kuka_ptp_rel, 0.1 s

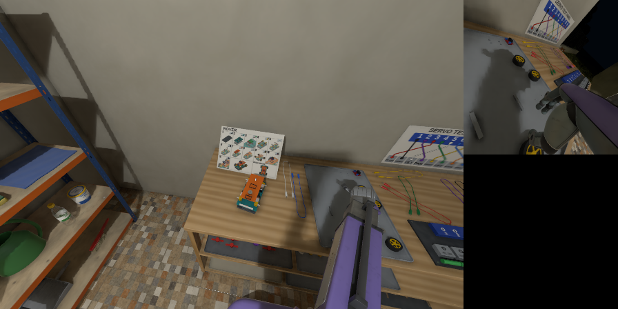R joints 29 82 71 -26 -55 48, 587 -356 912, 0 1 -100, 40 -92 -1, 39, tips 15 21 122, 24 75 123, 6 74 123, -9 31 78, -18 32 70. Torso joints 691. Base. Camera 39 184 1680, 75 13 -65, 17 -99 0

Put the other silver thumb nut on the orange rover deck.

PTP_REL {A1 2.57, A2 -0.36, A3 13.4, A4 2.26, A5 1.79, A6 -4.65}
